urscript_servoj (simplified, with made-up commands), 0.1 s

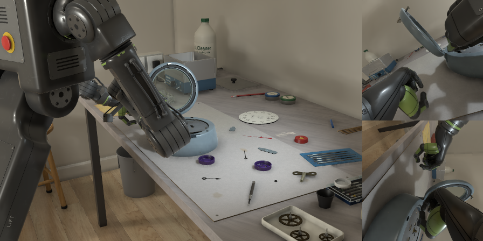R joints 17 24 -63 119 -26 -79 4, 418 -82 79, 54 -52 -66, 69 73 0, 0, tips 18 38 106, 19 53 108, 6 44 71, -10 40 64, -22 39 58. L joints 47 45 -93 107 -12 -39 95, 450 78 26, 22 -29 -93, -91 29 -31, 3, tips 17 -34 107, 18 -60 107, 6 -43 74, -10 -40 66, -21 -39 59. Torso joints 446. Base. Camera -620 -997 554, 73 60 -33, 62 -78 -4
right: servoj([0.2962, 0.4164, -1.0977, 2.0702, -0.4578, -1.3785, 0.0723])
right: rq_move(255)
right: set_thumb([0.018, 0.038, 0.106])
right: set_index([0.019, 0.053, 0.108])
right: set_middle([0.006, 0.044, 0.071])
right: set_ring([-0.010, 0.040, 0.064])
right: set_little([-0.022, 0.039, 0.058])
left: servoj([0.8229, 0.7829, -1.6264, 1.8721, -0.2181, -0.6814, 1.6625])
left: rq_move(248)
left: set_thumb([0.017, -0.034, 0.107])
left: set_index([0.018, -0.060, 0.107])
left: set_middle([0.006, -0.043, 0.074])
left: set_ring([-0.010, -0.040, 0.066])
left: set_little([-0.021, -0.039, 0.059])
set_torso([0.446])
set_base([0.000, 0.000, 0.0000])

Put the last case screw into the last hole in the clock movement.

right: servoj([0.2875, 0.3839, -1.1165, 2.0310, -0.5376, -1.4164, 0.1320])
right: set_index([0.019, 0.052, 0.107])
right: set_middle([0.006, 0.044, 0.072])
right: set_ring([-0.010, 0.041, 0.064])
right: set_little([-0.022, 0.039, 0.057])
left: rq_move(247)
left: set_middle([0.006, -0.043, 0.073])
set_base([0.000, 0.000, -0.0002])
